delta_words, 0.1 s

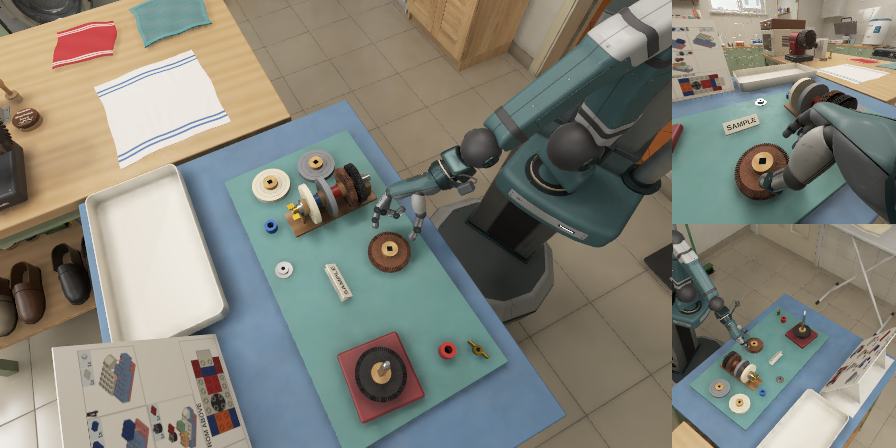R 95 713 355, -24 75 -61, -93 0 36, 44, tips 15 6 124, 15 87 125, 7 43 74. Base. Camera 1647, -4 89 46, 100 4 0

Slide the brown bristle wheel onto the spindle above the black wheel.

R left 2 down 6 near 5 tipaway 0 close 8t500506500i500495500m500500500 B500500500
